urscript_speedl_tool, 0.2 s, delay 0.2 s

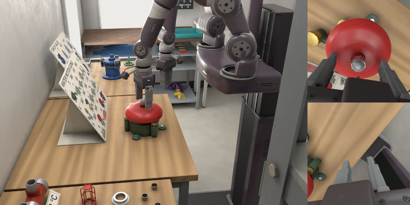R 55 553 1381, 0 100 0, 61 0 80, 34. L -45 547 1168, 0 100 0, 43 0 -90, 85. Base. Camera 1545, 0 43 90, 100 1 0

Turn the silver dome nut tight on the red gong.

speedl(in_tool([0.000, 0.000, 0.000, 0.00, 0.00, 0.00]), a=5) # right
rq_move(162) # right
speedl(in_tool([0.024, 0.020, -0.047, 0.00, 0.00, 0.00]), a=5) # left
rq_move(0) # left
set_base([0.000, 0.000, 0.00])
